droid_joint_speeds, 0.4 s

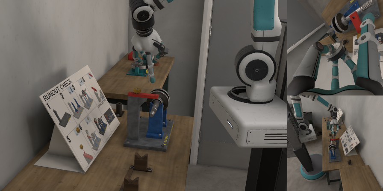R joints 15 -3 128 -40 65 23, 374 -236 341, -19 -55 -81, 95 -31 -2, 19, tips 0 -19 146, 98 -32 141, 9 14 145, -10 14 145, -89 -29 145. Torso joints 699. Base. Camera 515 1033 657, -9 -94 -34, -100 9 3

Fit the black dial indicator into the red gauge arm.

[-0.24, -0.09, 0.26, 0.03, 0.00, 0.26, 0.97, 0.000, 0.000, 0.000, 0.000, 0.000, 0.000, 0.003, 0.001, 0.001, -0.005, -0.001, 0.000, 0.000, 0.000, 0.000, 0.000, 0.000, 0.000, 0.000]
